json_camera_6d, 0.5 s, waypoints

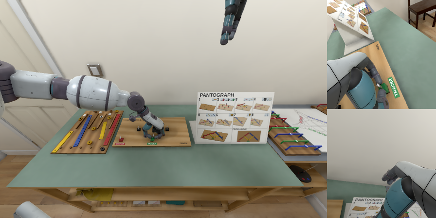R 208 -242 362, 0 78 63, 45 -56 69, 119, tips 21 -14 152, 30 130 154, 6 130 155. L -61 171 650, -17 85 50, -98 -10 -16, 7, tips 26 -37 134, 27 -73 136, 9 -56 78. Base. Camera 570, 0 -77 -63
{"right": {"position": [0.208, -0.242, 0.362], "rotation": [-0.892, -0.283, 0.351, 0.451, -0.565, 0.691], "gripper": 0.119, "thumb": [0.021, -0.014, 0.152], "index": [0.030, 0.130, 0.154], "middle": [0.006, 0.130, 0.155]}, "left": {"position": [-0.061, 0.171, 0.650], "rotation": [0.086, 0.516, -0.852, -0.982, -0.100, -0.160], "gripper": 0.007, "thumb": [0.026, -0.037, 0.134], "index": [0.027, -0.073, 0.136], "middle": [0.009, -0.056, 0.078]}, "base": [0.000, 0.000, 0.000]}

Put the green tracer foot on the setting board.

{"right": {"position": [0.209, -0.242, 0.362], "rotation": [-0.893, -0.283, 0.349, 0.449, -0.566, 0.691], "gripper": 0.119, "thumb": [0.021, -0.014, 0.152], "index": [0.030, 0.130, 0.154], "middle": [0.006, 0.130, 0.155]}, "left": {"position": [-0.061, 0.173, 0.651], "rotation": [0.077, 0.569, -0.819, -0.992, -0.042, -0.122], "gripper": 0.000, "thumb": [0.027, -0.053, 0.126], "index": [0.030, -0.060, 0.128], "middle": [0.009, -0.056, 0.078]}, "base": [0.000, 0.000, -0.001]}
